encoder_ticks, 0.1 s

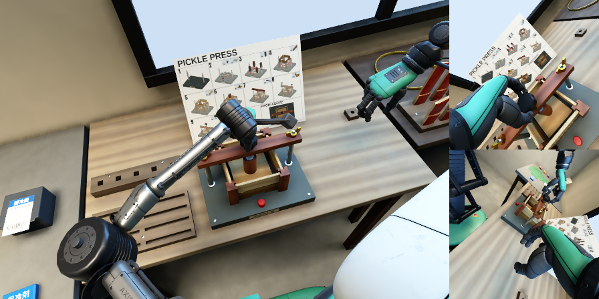R joints 79 61 -70 79 117 -86 -75, 495 -294 197, 0 0 -100, -4 100 0, 44, tips 15 18 124, 23 76 125, 6 77 126, -10 40 66, -21 39 60. L joints 77 42 -72 111 54 -76 48, 511 67 204, -1 1 -100, -95 31 1, 42, tips 15 -20 124, 24 -78 125, 6 -77 125, -10 -40 59, -21 -40 54. Torso joints 306. Base. Camera 70 182 796, 59 -6 -81, -24 -97 -10
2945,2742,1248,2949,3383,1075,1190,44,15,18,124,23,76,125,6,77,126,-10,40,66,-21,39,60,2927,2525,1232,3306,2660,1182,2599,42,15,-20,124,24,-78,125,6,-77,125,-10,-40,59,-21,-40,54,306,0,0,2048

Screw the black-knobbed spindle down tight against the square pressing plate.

2945,2743,1248,2950,3383,1075,1190,43,15,18,124,23,76,125,6,77,126,-10,40,66,-21,39,59,2911,2558,1261,3257,2838,1302,2252,28,16,-36,121,23,-68,124,6,-70,123,-10,-41,57,-21,-40,53,306,0,0,2048
